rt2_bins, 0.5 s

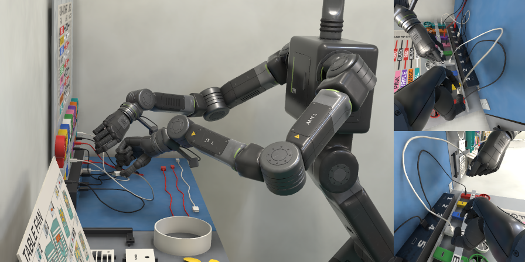R 661 -65 133, 77 3 -64, -4 100 0, 14, tips 17 27 106, 17 67 108, 7 43 74, -9 40 66, -21 39 60. L 592 114 119, 72 26 -64, -34 94 0, 6, tips 15 -32 107, 18 -60 107, 6 -46 63, -10 -43 55, -22 -42 50. Base. Camera 610 1598 601, -15 -96 -23, -99 14 6

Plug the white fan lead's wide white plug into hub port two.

0 102 125 135 128 128 126 217 128 128 128 128 128 128 128 128 128 128 128 128 128 128 128 128 127 128 128 128 128 255 129 128 128 128 128 128 128 128 128 128 128 128 128 128 128 128 128 128
